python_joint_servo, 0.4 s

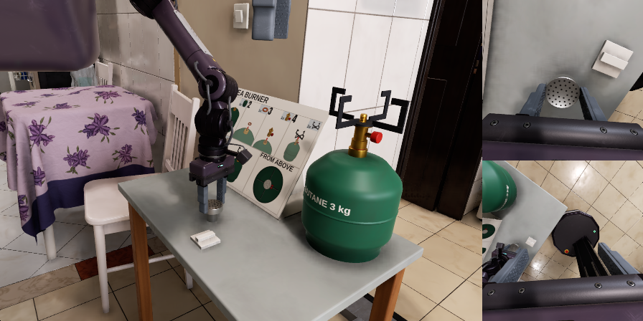R joints 151 29 -117 132 -57 42 -132, 323 -80 452, 0 0 -100, -56 -83 0, 110. L joints 73 53 -123 102 -46 -19 77, 355 265 46, 0 0 -100, -85 -53 0, 53. Torso joints 788. Camera 147 -447 450, 34 87 -36, 94 -35 4
right.servo_j([2.628, 0.500, -2.042, 2.312, -0.992, 0.726, -2.308])
right.gripper.move(0.110)
left.servo_j([1.281, 0.925, -2.145, 1.779, -0.799, -0.326, 1.338])
left.gripper.move(0.053)
torso.move(0.788)

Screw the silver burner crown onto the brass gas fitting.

right.servo_j([2.629, 0.501, -2.042, 2.313, -0.992, 0.726, -2.307])
left.servo_j([1.318, 0.963, -2.121, 1.834, -0.858, -0.323, 1.381])
left.gripper.move(0.044)
